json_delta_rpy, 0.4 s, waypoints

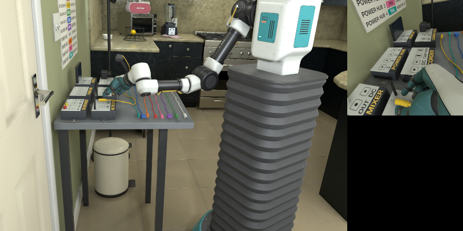R 558 -450 932, 65 -32 -69, -44 -90 0, 10, tips 15 29 125, 15 64 126, 6 44 74, -10 40 66, -21 39 59. Base. Camera 1088 828 1338, -55 -76 -34, -82 56 6

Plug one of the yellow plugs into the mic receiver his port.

{"arm": {"position": {"x": 1.4, "y": -8.8, "z": -22.5}, "rotation": {"roll": 0.0, "pitch": -0.8, "yaw": 0.2}, "thumb": {"thumb_x": 0.2, "thumb_y": -0.1, "thumb_z": 0.0}, "index": {"index_x": -0.1, "index_y": 0.4, "index_z": 0.0}, "middle": {"middle_x": -0.1, "middle_y": 0.0, "middle_z": -0.1}, "ring": {"ring_x": 0.0, "ring_y": 0.1, "ring_z": 0.2}, "little": {"little_x": -0.5, "little_y": 0.3, "little_z": -0.8}}, "base": {"forward": 0.1, "left": 0.0, "turn_left": 0.0}}
